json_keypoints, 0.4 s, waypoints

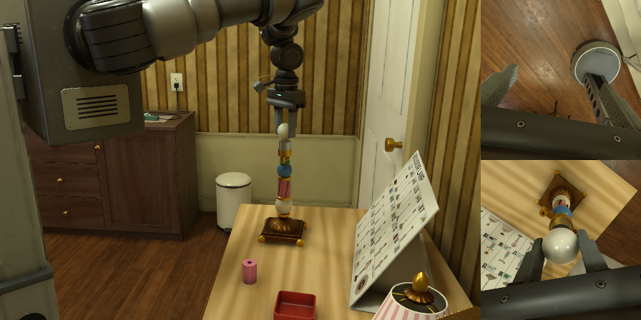R 590 -69 1084, 0 0 -100, 0 100 0, 43. L 333 477 1273, 0 0 -100, 0 -100 0, 110. Base. Camera -174 -912 1364, 56 77 -31, 81 -59 -1
{"right": {"points": [590.0, -68.6, 1203.8, 590.1, -100.8, 1084.0, 590.1, -37.4, 1083.7]}, "left": {"points": [332.7, 476.9, 1393.3, 332.6, 411.8, 1273.3, 332.7, 541.8, 1273.2]}, "base": [0.0, 0.0, 0.000]}

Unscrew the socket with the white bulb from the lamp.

{"right": {"points": [589.9, -68.5, 1203.7, 607.1, -93.6, 1083.8, 573.4, -44.3, 1083.5]}, "left": {"points": [332.6, 477.2, 1393.2, 332.5, 412.1, 1273.3, 332.5, 542.1, 1273.2]}}
